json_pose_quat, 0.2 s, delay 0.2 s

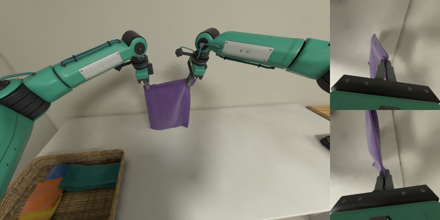R 703 -179 397, 34 14 -93, 94 -1 35, 3. L 704 30 389, 34 -13 -93, 94 2 34, 5. Base. Head -5 36. Camera 144 -8 645, 80 -7 -59, -9 -100 0
{"right": {"position": [0.703, -0.179, 0.397], "rotation": [0.074, 0.691, 0.698, 0.174], "gripper": 0.003}, "left": {"position": [0.704, 0.030, 0.389], "rotation": [0.171, 0.695, 0.694, 0.077], "gripper": 0.005}, "base": [0.000, 0.000, 0.000], "head": [-0.088, 0.629]}

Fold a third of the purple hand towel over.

{"right": {"position": [0.709, -0.180, 0.354], "rotation": [0.081, 0.689, 0.697, 0.180], "gripper": 0.000}, "left": {"position": [0.709, 0.032, 0.354], "rotation": [0.172, 0.693, 0.694, 0.090], "gripper": 0.000}, "head": [-0.086, 0.630]}
